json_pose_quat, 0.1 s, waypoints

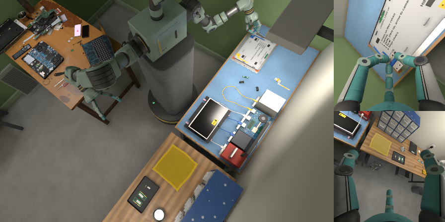R 204 -513 453, 78 4 -63, 11 -99 8, 142, tips 0 -82 147, 71 41 147, -71 41 147. L 261 684 114, 58 10 -81, -24 -93 -29, 19, tips 0 21 146, 8 -5 142, -18 -11 146. Base. Camera 723 -403 1379, -31 12 -94, 64 76 -11
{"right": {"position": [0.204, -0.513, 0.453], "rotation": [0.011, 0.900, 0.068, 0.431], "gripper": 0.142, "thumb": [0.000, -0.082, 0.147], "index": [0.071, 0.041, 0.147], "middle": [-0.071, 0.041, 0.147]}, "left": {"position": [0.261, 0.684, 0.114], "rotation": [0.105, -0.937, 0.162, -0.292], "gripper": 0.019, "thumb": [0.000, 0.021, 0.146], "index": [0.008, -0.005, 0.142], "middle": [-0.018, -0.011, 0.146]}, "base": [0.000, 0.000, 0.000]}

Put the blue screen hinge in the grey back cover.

{"right": {"position": [0.203, -0.514, 0.452]}, "left": {"position": [0.245, 0.712, 0.054], "rotation": [0.107, -0.936, 0.165, -0.290], "gripper": 0.003, "thumb": [0.000, 0.013, 0.142], "index": [0.005, -0.004, 0.141], "middle": [-0.008, -0.001, 0.141]}}
